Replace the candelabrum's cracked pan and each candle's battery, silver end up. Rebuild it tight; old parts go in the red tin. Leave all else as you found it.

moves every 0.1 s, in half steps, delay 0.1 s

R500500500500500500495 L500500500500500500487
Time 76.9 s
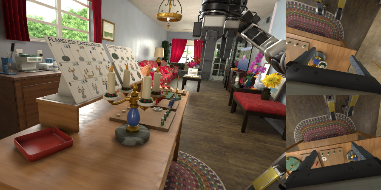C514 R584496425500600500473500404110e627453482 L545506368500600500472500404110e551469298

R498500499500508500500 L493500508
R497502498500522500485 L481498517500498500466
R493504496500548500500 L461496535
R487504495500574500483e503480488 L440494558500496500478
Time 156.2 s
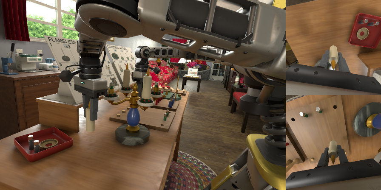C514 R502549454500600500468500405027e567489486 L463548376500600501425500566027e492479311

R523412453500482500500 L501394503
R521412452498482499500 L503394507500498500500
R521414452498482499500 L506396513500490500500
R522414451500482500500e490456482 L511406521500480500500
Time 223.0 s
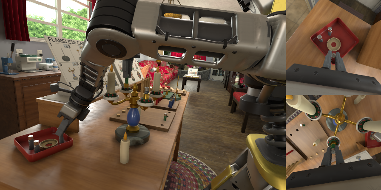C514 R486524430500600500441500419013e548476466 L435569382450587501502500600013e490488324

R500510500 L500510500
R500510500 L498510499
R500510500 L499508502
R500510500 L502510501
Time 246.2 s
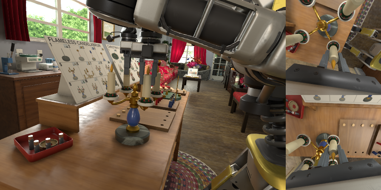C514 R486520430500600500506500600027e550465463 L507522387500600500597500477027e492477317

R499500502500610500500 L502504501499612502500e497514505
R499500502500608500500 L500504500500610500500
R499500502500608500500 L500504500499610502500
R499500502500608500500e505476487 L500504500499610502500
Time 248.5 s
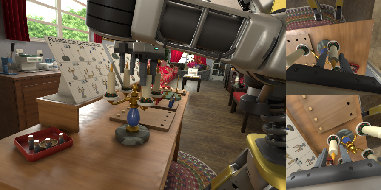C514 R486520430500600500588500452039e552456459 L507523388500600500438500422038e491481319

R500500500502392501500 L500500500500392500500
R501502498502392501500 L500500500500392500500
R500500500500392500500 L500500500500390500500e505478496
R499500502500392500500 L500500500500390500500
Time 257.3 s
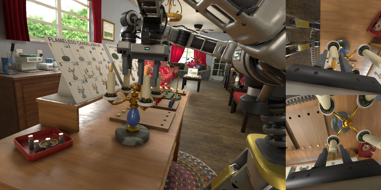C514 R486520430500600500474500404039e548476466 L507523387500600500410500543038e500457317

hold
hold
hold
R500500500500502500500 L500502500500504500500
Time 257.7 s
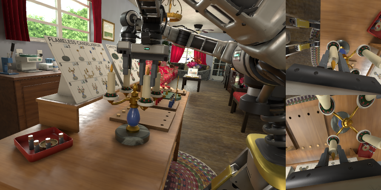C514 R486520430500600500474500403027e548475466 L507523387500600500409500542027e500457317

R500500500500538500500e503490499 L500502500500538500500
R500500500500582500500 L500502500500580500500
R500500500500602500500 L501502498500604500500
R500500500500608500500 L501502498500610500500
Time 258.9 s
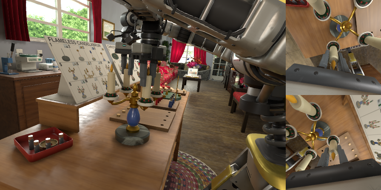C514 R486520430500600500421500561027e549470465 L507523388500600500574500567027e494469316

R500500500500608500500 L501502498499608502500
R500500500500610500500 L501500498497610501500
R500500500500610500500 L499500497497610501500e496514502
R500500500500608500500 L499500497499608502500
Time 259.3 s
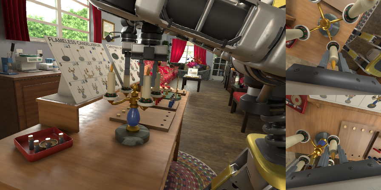C514 R486520430500600500503500600027e550467464 L507523388500600500598500480027e492474317

R500500500498608499500e502482492 L499500497499608502500
R499500502498610499500 L499500497499608502500
R500500500500610500500 L499500497499608502500
R499500502500608500500 L499500497499610502500
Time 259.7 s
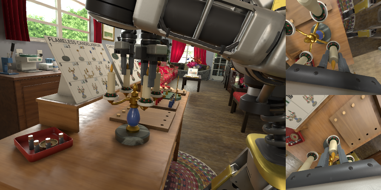C514 R486520430500600500576500565027e550463463 L507524388500600500552500414027e491478317

R499500502500608500500 L499500497499610502500e498510503
R499500502500610500500 L498500499499608502500
R499500502500610500500 L498500499499608502500
R500500500500606500500e505480487 L498500499500606500500
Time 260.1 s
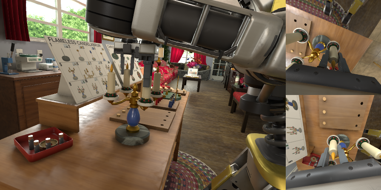C514 R486521430500600500599500488027e551460461 L507524387500600500471500404027e491481318

R500500500500570500500 L498500499500572500500
R500500500500528500500 L500500500499528502500
hold
hold
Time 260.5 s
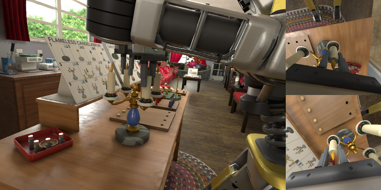C514 R486521430500600500585500448027e551457459 L507524387500600500434500425027e490483319

R500500500500498500511 L500500500500500500511
hold
hold
hold
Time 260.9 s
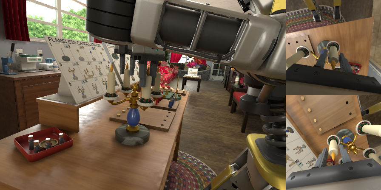C514 R486521430500600500586500448038e551457459 L507524387500600500434500425038e490483319

R500500500500498500500 L500500500499496502500
R500500500500464500500 L500500500500462500500
R500500500500418500500 L500500500502418501500
R499500502499396502500 L498500499502396501500e504478493
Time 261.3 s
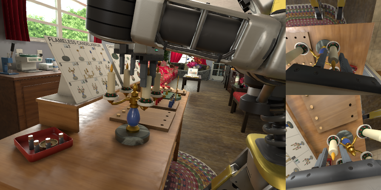C514 R486520430500600500594500467038e551458459 L507524387500600500451500413038e491483319

R500500500500392500500 L500500500500392500500
R500500500500392500500 L500500500500392500500
R500500500500392500500 L500500500500392500500
R500500500500392500500e499510506 L500500500500392500500
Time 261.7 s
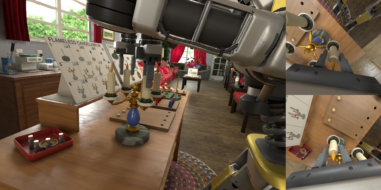C514 R486520430500600500588500547038e550462462 L507524387499600500531500405038e491479318

R500500500500390500500 L500500500502390501500
R500500500500390500500 L500500500502390501500
R500502500499392502500 L500500500500392500500
R500500500499392502500 L500500500501392498500e507480497
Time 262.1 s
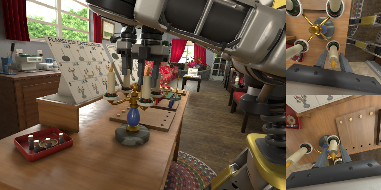C514 R486521430500600500525500597038e550465463 L507524387499600500591500459038e492476317

R500500500502392501500 L502500501502392501500
R500500500502392501500 L501498498500392500500
R500500500500390500500 L500500500500392500500
R500500500500390500500e498510503 L500500500500390500500
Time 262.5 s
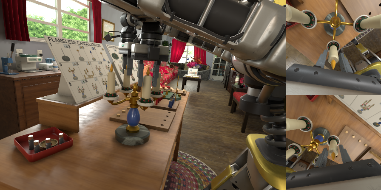C514 R486520430500600500454500589038e549469465 L507524387500600500596500529038e493472317

R500500500500392500500 L500500500500390500500
R500500500500392500500 L500500500500392500500
R500502500500392500500 L500500500500392500500e510474499
R500500500500392500500 L500500500500392500500
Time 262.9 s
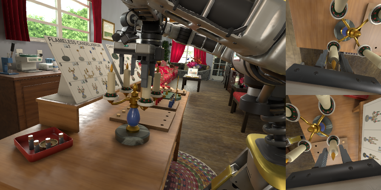C514 R486521430500600500401500516038e549471466 L507524387500600500533500594038e494468316

R500500500500390500500 L500498500502392501500
R500500500500390500500e498502499 L500500500502390501500
R500500500500392500500 L500500500500390500500
R500498500502392501500 L500500500500392500500
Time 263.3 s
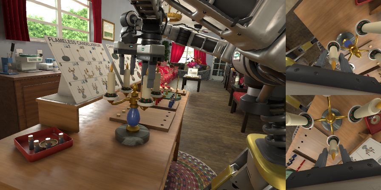C514 R486521431500600500422500438038e548473466 L507524387500600500452500588038e497462316

R500500500502394501500 L500500500500394500500
R500502500500428500500 L500500500500428500500e511478502
R500500500500472500500
L500500500500496500500
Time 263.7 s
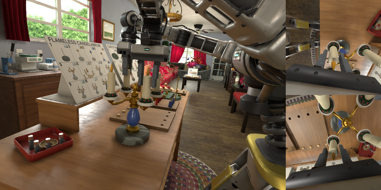C514 R486521430500600500474500404038e548475466 L507524387499600500410499543038e499457316

R500500500500500500462 L500500500500500500462
L500500500
hold
R500500500
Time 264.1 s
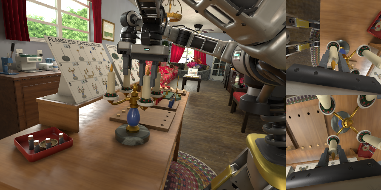C514 R486521430500600500474500403027e548475466 L507524387499600500409499542027e499457317

R500500500500504500500 L500500500500502500500
R500500500500536500500 L500500500500530500500
R500500500500576500500 L500500500500566500500
R500500500500594500500 L500500500500584500500
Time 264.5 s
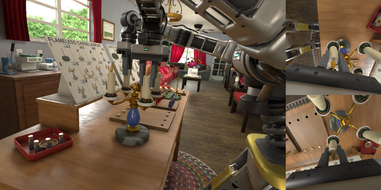C514 R486521430500600500456500410027e548475466 L507524387499600500418499557027e499458316

R500500500500598500500 L501500498498586499500
R500500500500600500500 L501500498498586499500
R500500500500600500500e504486498 L501500498500586500500
R500500500500600500500 L501500498498586499500
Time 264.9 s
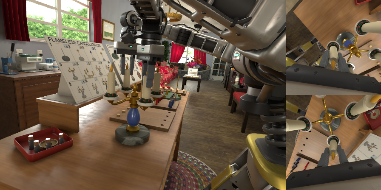C514 R486521430500600500406500465027e548474466 L506524388500600500470500595027e497463316

R500500500500600500500 L501500498498588499500
R500500500500600500500 L501500498498588499500
R500500500500600500500 L501500498497586501500e496510502
R500500500499602502500 L501500498499586502500
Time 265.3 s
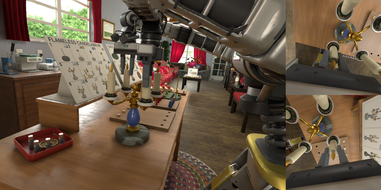C514 R486521430500600500405500530027e549471465 L506524388500600500528500596027e495467316

R500500500499602502500e504484498 L501500498497588501500
R500500500500600500500 L501500498497588501500
R500500500500600500500 L501500498499586502500
R500500500500600500500 L501500498499586502500
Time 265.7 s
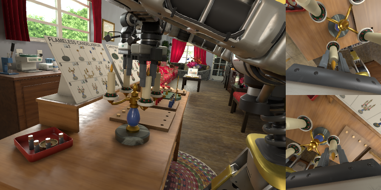C514 R486521430500600500462500592027e549468465 L507524388500600500586500552027e493470316

R500500500500600500500 L501500498499588502500
R500500500500600500500 L499500497499588502500
R500500500500600500500e504482493 L499500497499586502500
R500500500500600500500 L499500497499586502500
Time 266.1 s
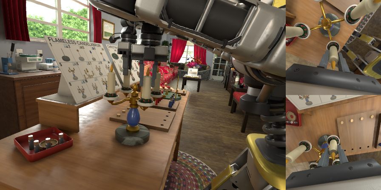C514 R486521430500600500536500593027e550466464 L507524388500600500599500488027e492474317

R500500500500600500500 L499500497499588502500e499506502
R499500502500600500500 L499500497499588502500
R499500502500598500500 L499500497499584502500
R499500502500566500500 L499500497499556502500
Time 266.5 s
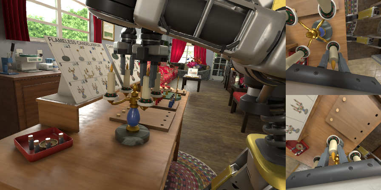C514 R486521430500600500586500551027e550463462 L507524388500600500576500435027e492477317

R500500500500526500500 L499500497499522502500
hold
hold
L499500497499530502500
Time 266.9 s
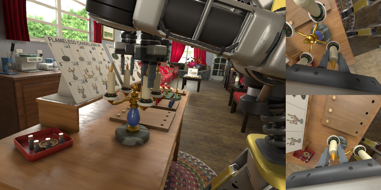C514 R486521431500600500597500525027e551462462 L507524388500600500557500418027e491478317

L499500497499562502500
R499500497500504500500 L500500500499572502500
L500500500499568502500
L502500501500546500500
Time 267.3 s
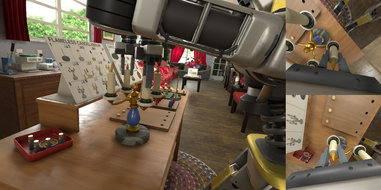C514 R486521431500600500597500524027e551462462 L506524387500600500525500403028e491480318

L500500500
R497500498
hold
R500500500500500500500
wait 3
R498500499500500500512 L499500502500504500511
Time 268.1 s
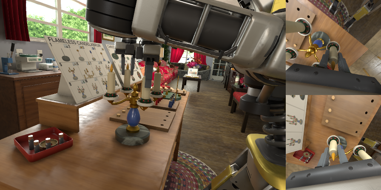C514 R486521431500600500597500524027e551461462 L507524387499600500506500400027e491480318

hold
L499500502501502498500
hold
hold
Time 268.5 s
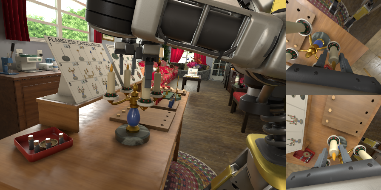C514 R486521431500600500597500524039e551461462 L507524388500600500505500400038e491481318

R500488500 L500488500
R498472499 L498472499
R498446499 L498446499e508464502
R500422500 L501422498e516438500
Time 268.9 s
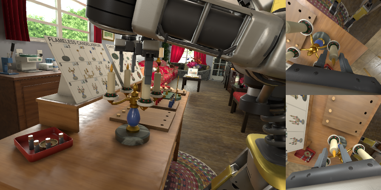C514 R486516431500600500597500523039e551460461 L506520387500600500505500400038e491479318

R503404502 L502406497e525418496
R510400503500502500521 L501402491500500500522e531418491
R531426523 L505424461e526444464
R557460548500500500524 L510458425500500500530e525466427
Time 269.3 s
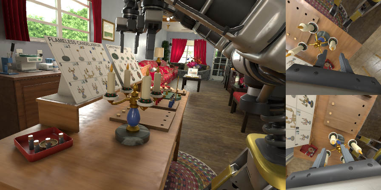C514 R487496431500600500597500523059e553453457 L507499385500600500505500400055e496463317

R571482561 L510482408e524484409
R572492559 L513492408e520502412
R556496547 L511498427
R535500530 L505500452
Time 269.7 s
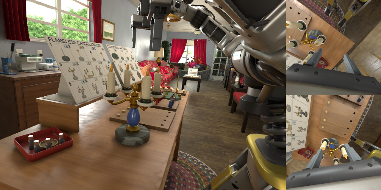C514 R502492444499600500597501523070e567451469 L509495366500600501505501400069e501460299

R519502516 L500500477
R506500506 L500500493
hold
hold
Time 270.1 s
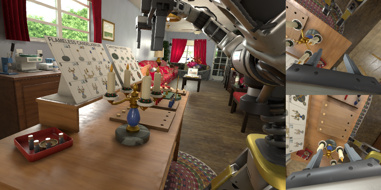C514 R506492447500600500597500523070e572451473 L510495362500600500505500400069e502461293

hold
hold
hold
hold
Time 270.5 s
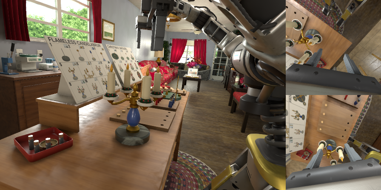C514 R506492447500600500597500523070e572451473 L510495362500600500505500400069e502461293

hold
hold
hold
hold
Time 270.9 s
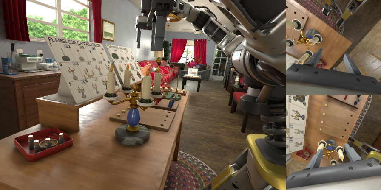C514 R506492447500600500597500523070e572451473 L510495362500600500505500400069e502461293

done
